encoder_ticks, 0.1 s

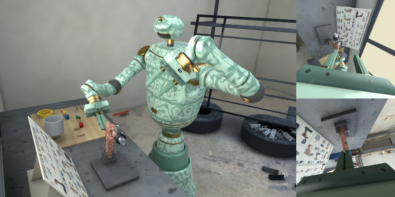R joints 60 -5 -42 68 93 -88 163, 534 146 178, 0 77 -64, -100 1 1, 3. L joints 2 90 42 112 -100 94 -110, 439 402 434, 62 -35 -71, 70 -18 70, 52. Torso joints 339. Base. Camera 887 1039 708, -51 -77 -37, -84 54 4
2730,1996,1568,2825,3108,1048,3899,3,2068,3073,2522,3318,905,3116,795,52,339,0,0,2048

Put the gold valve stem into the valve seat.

2733,1988,1566,2814,3103,1054,3896,0,2068,3072,2521,3316,905,3117,793,52,339,0,0,2048
